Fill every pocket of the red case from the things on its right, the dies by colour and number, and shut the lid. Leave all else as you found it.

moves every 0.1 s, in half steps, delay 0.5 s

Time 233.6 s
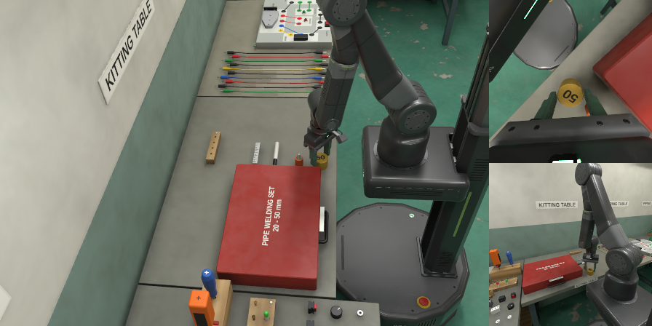C546 R534788530500600500426500433054e542639514

R495484468504462504500
R495488470504462502500
R495490468506462501500
R493492469506464501500
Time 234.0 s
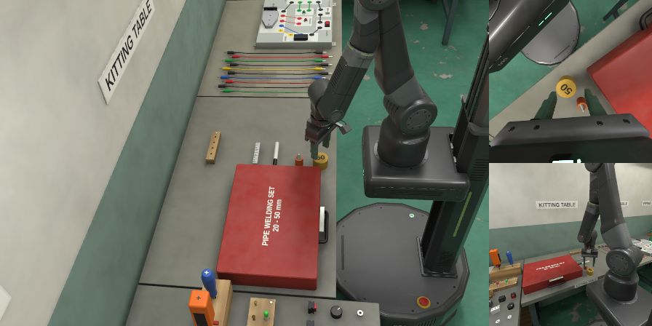C546 R534777526498600502438500421054e560631514

R495494468504464502500
R495496470504462502500
R495498470506462501500
R495498468506462499500
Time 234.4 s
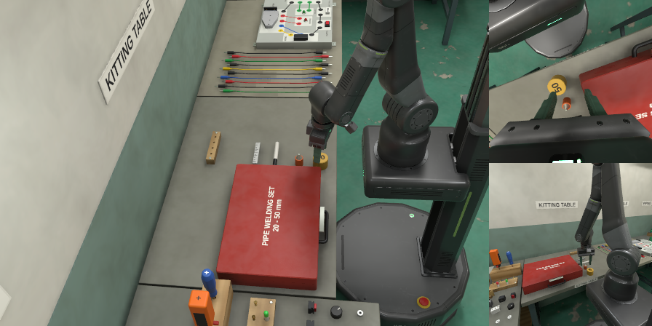C546 R532774519496600505463503407054e567629511

R495498468506462499500
R495498470506464499500
R495498470508464501500
R495498468508462501500
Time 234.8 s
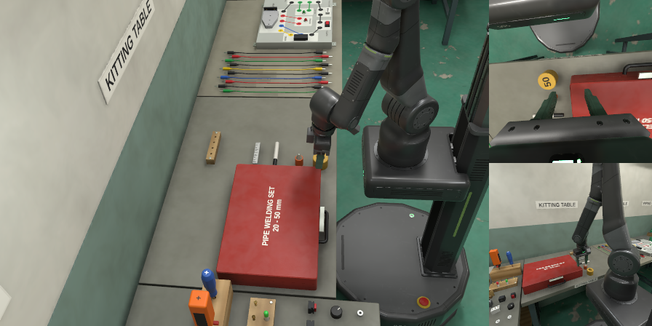C546 R531772512493599508491507401054e570629508

R497500468506462501500
R497500468506464501500
R497498468508464501500
R496498466508464503500
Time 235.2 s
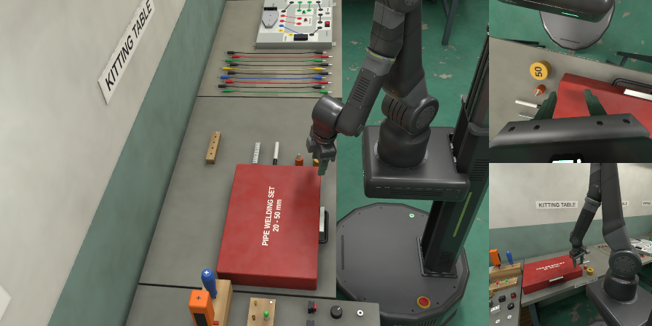C546 R530772505491599510519512403054e570629504

R496500464507464505500
R498500466509464505500
R498498466509464505500
R498498464509466507500
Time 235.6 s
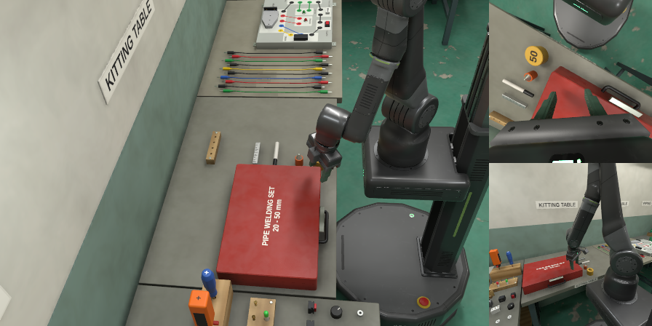C546 R529772498486598513545518413054e571630500

R500500464509466511500
R502500464509466513500
R502498464510468515500
R504498463510472517500
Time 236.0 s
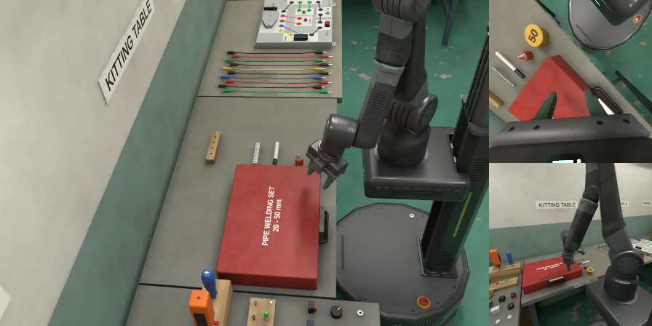C546 R528772491479597515566525430054e571631496

R506498461508474521500
R508498461507474525500
R508502463507476525500
R508504461507478527500
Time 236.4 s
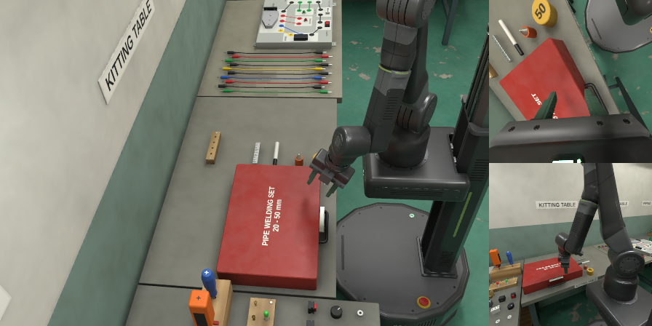C546 R528771482468593516580535451054e572632491

R508510463509480527500
R509518467509482525500
R507524473506486517500
R504528485503492510500
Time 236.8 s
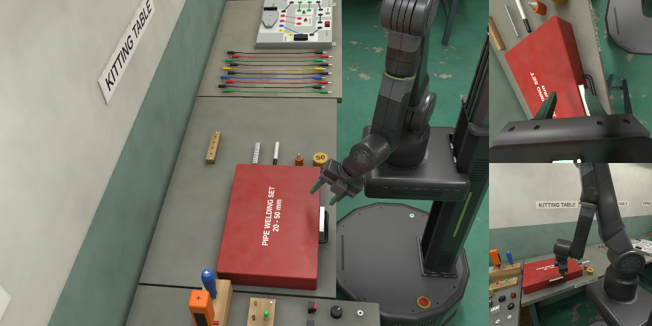C546 R529771474451586514581551471054e572634485

R502522496503496506500
R500512500
R500504500
hold
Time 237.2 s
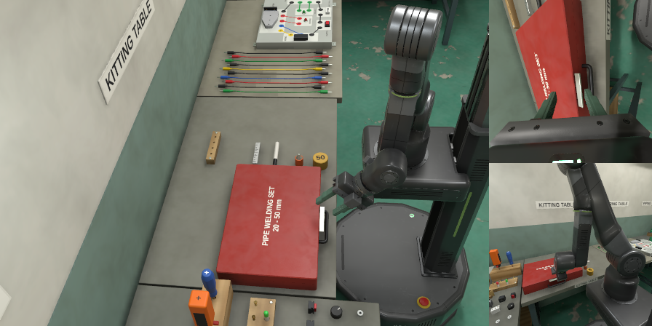C546 R531773466433573511572568487054e571641470

R500500502
hold
hold
hold
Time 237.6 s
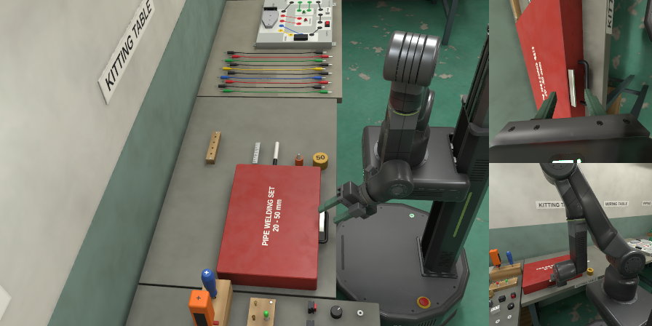C546 R531778463428569510568572491054e569647461

hold
R498500502
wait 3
R494504503500500500478
R488510503
R483516506
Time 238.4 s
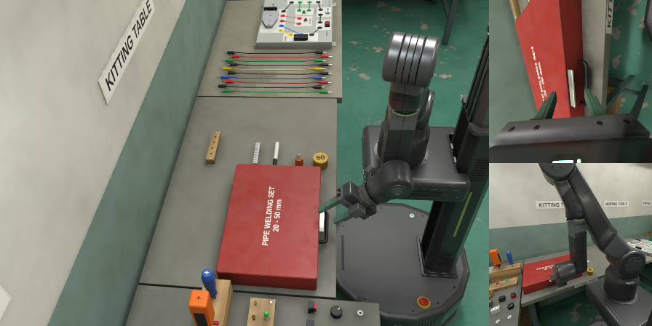C546 R531778463428569510569572491054e569648460

R479518506
R478514504
R484508504
R492496505498500498500
R496482502
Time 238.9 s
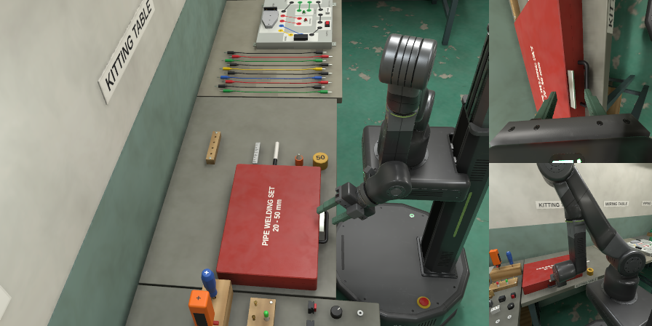C546 R530780463428569510569572491044e567649460

R496466502500500498500
R494450503500500498500
R488434503500500496500
R482424504500500496500
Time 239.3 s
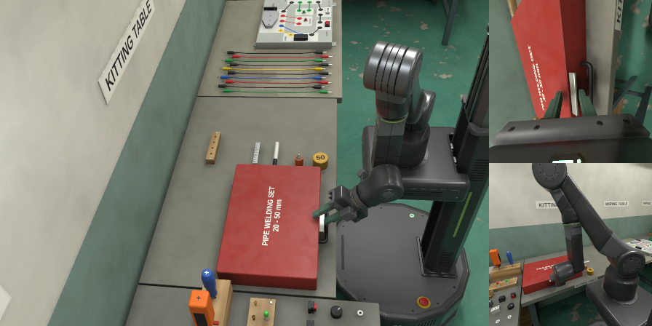C546 R526783464428569510569572491032e560652459

R474418505498500496500
R468418503498500496500
R464420504499500494500
R460424504499500492500
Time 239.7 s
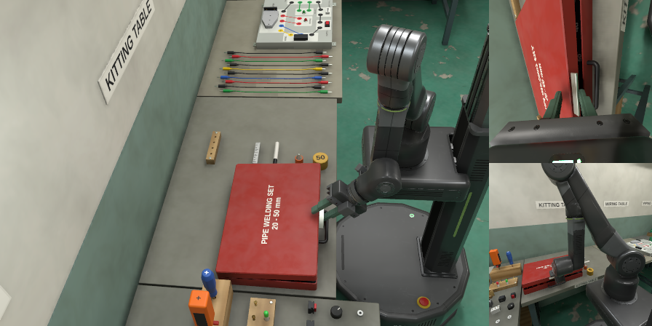C546 R525776464430571509570571491033e564645467

R454426507497500492500
R450428507497500492500
R447432508499500490500
R443436508499500490500
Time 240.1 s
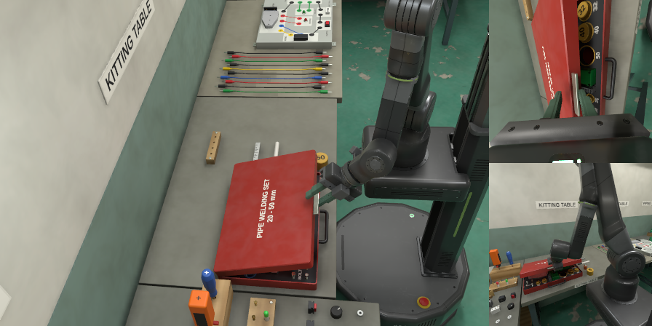C546 R520760465433574509573568490033e575632488

R439442509499500488500
R437446509499500486500
R433450509498500484500
R431456509498500484500
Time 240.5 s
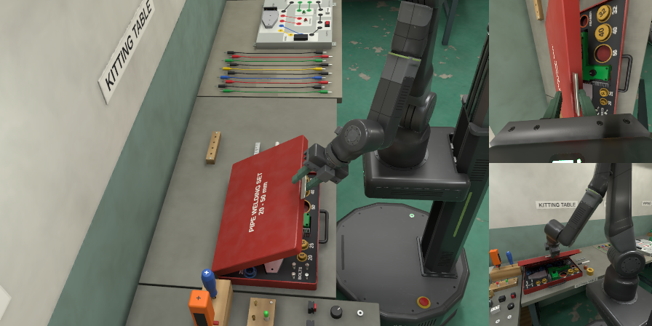C546 R511744466438578508578562489033e584627504

R429462510498500484500
R427466512498500480500
R425470512498500478500
R425476512497500476500
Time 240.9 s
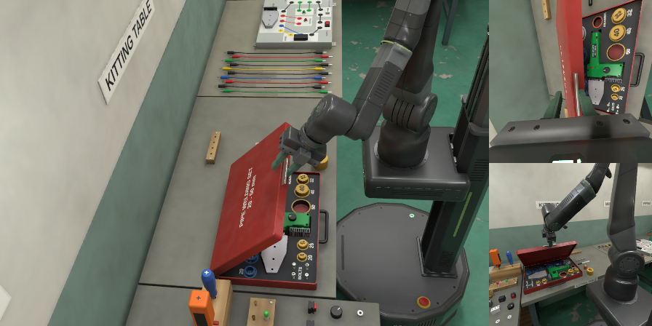C546 R498731468447585507584553488032e585626509

R425482512497500476500
R423486512495500476500
R423490512495500476500
R423494512497500476500
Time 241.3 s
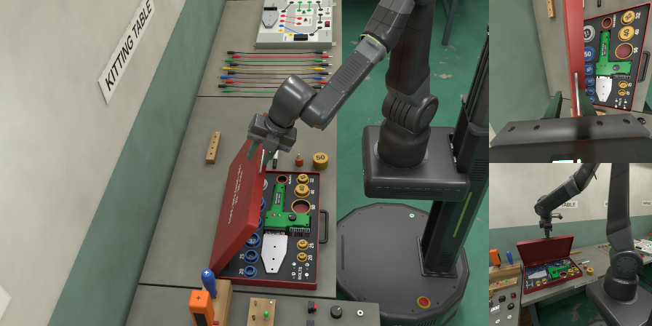C546 R483723470460591505590541488032e578627507

R423500512497500476500
R423504512498500478500
R427506512496500482500
R435508511497500486500
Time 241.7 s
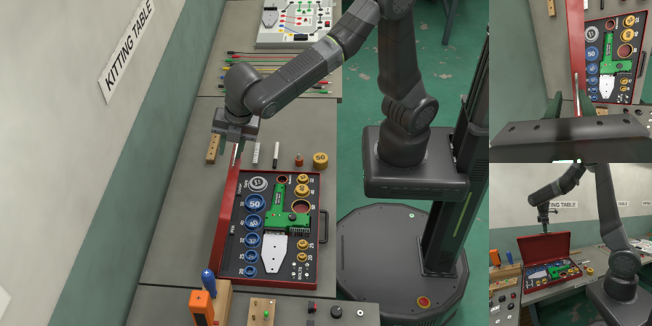C546 R466719472478597503597523487032e562632501

R451508509499500490500
R464506506499500494500
R476504505500500496500
R482504504
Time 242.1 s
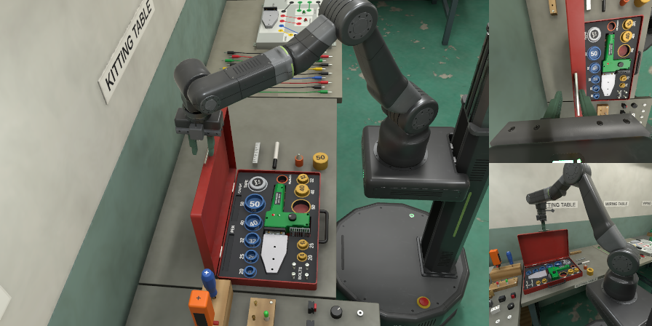C546 R449719475496600501599504487032e540644496

R492502503500500498500
hold
R502498502
hold
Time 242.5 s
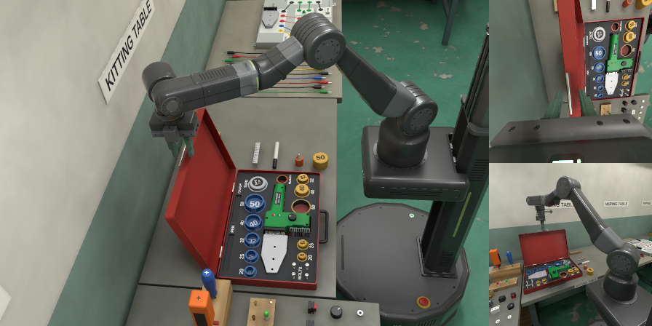C546 R437721476505600499599495487032e525655494

R502496502500500500540
R502482502500500502540
R502468504498502502540
R517458508500506502540
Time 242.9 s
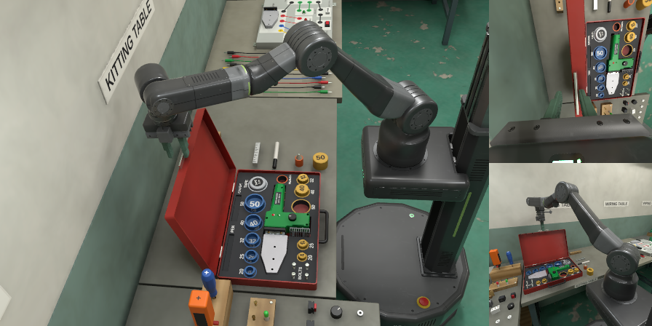C546 R435721477507600499599493487032e522659494

R538458518500510502540
R569468527500516504538
R590486537502524504500
R599504544502528504500
R596518548500532504500
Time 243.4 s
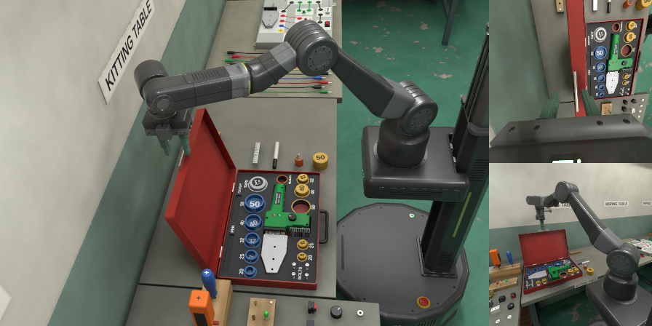C546 R435718477506600499599494486053e523658494

R584532555500534504500
R571544559502536502500
R553552561502538502500
R539556560500540502500
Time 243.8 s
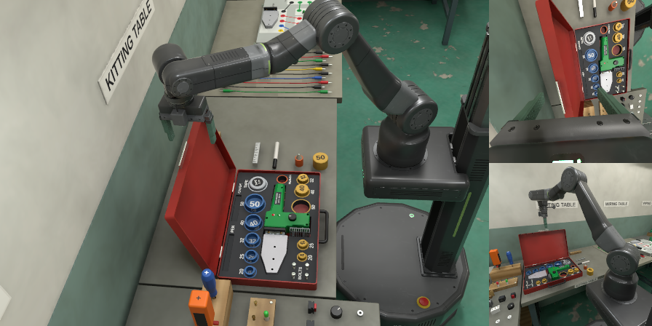C546 R448712482504600499597496474110e536645499

R528560559500538500500
R522564560500538498500
R519566560500538500500
R517566561500538500500
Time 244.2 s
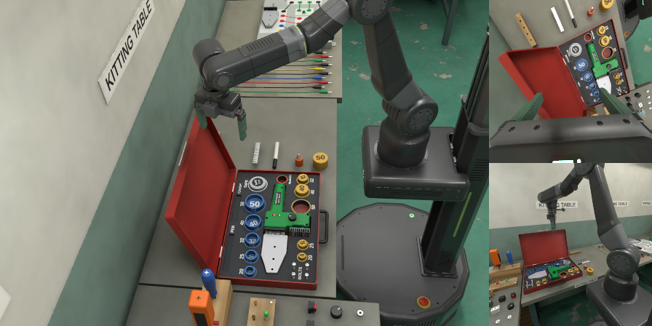C546 R466719493500600500587499451110e553634507

R517564561500538500500
R517564561500538500500
R517564561502538500500
R517566561502538500500
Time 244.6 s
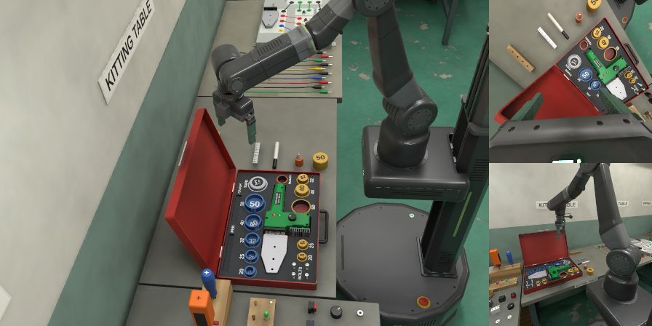C546 R472733506500600500569500427110e555633511

R517566561500538500500
R519566560500540500500
R516568559500538500500
R516572559500538502500
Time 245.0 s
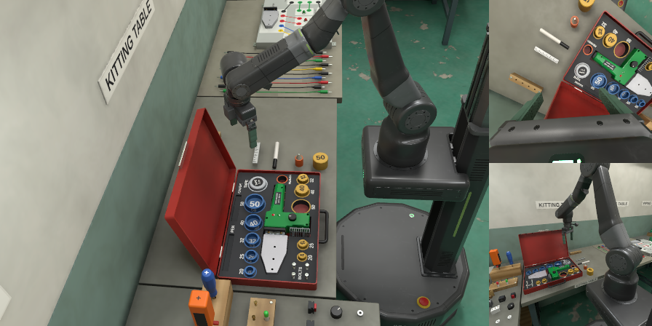C546 R475747519500600499545499411110e551635515

R516574555502534502500
R513570545502528500500
R509554527500518500500
R505536513500510500500
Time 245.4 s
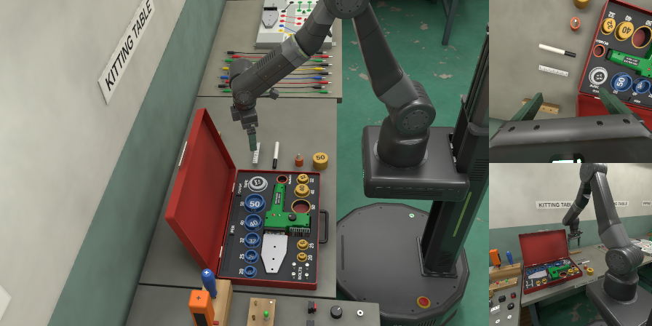C546 R479762532500600499517499401110e543638519

R503518506
R502508502
hold
hold
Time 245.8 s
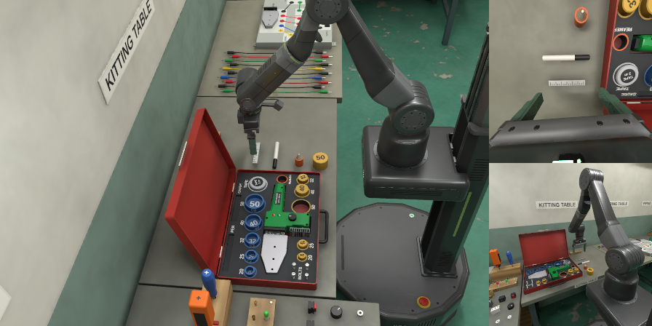C546 R482778544500600500491500400110e533645525

hold
hold
hold
R502498498
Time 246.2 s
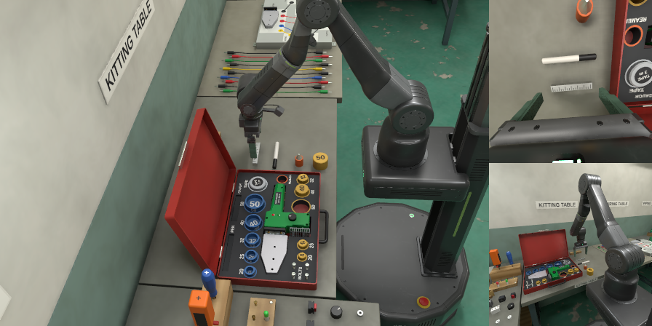C546 R482784546500600500487500401110e529648526

R504498498
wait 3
R500510498
R500522498
R500534498
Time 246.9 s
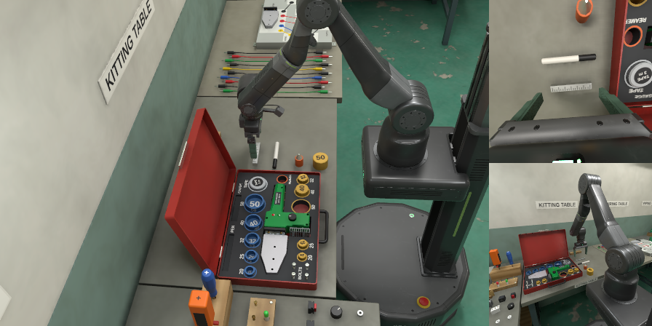C546 R482784546500600500487500401110e529648526

R500542498
R500538498500500502500
R502526500
R504512500
hold
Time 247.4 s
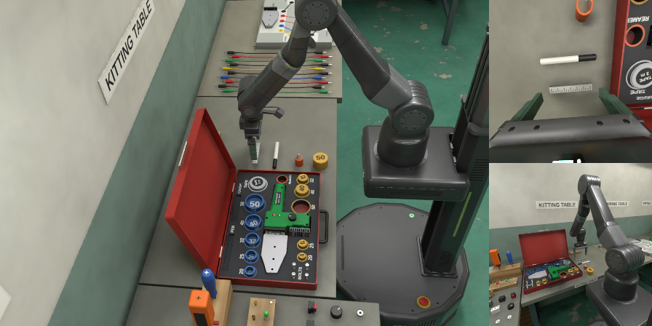C546 R482786545500600500487500401110e527649526

hold
hold
R500498500500500500482
hold
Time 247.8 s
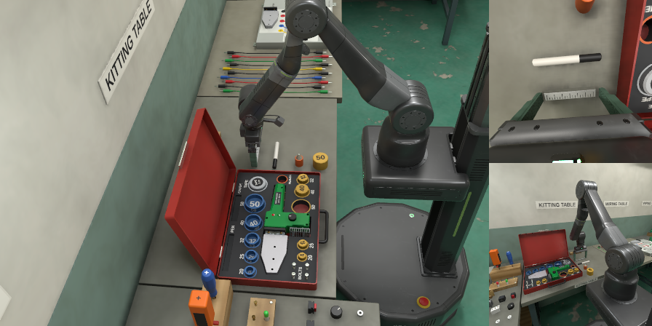C546 R482794545500600500487500401110e522654526

hold
hold
hold
hold
R502492500
